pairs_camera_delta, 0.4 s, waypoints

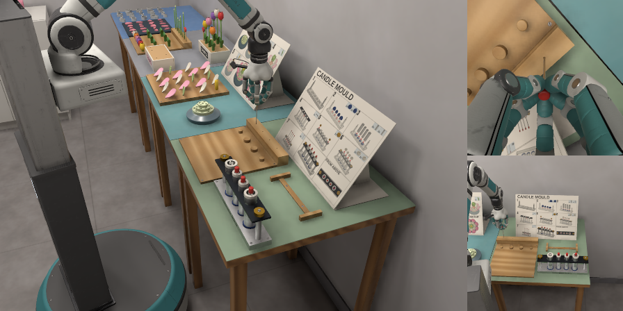R 87 -203 1484, 0 83 56, 98 -11 16, 7, tips 0 -13 146, 11 -4 146, 6 9 147, -7 9 147, -12 -4 146. Camera 799, 0 -83 -56

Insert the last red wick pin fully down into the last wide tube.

position x=-1 y=-32 z=-25 grip=-7 thumb thumb_x=+0 thumb_y=+7 thumb_z=-4 index index_x=-11 index_y=+4 index_z=-7 middle middle_x=-8 middle_y=-10 middle_z=-8 ring ring_x=+7 ring_y=-10 ring_z=-7 little little_x=+12 little_y=+4 little_z=-7
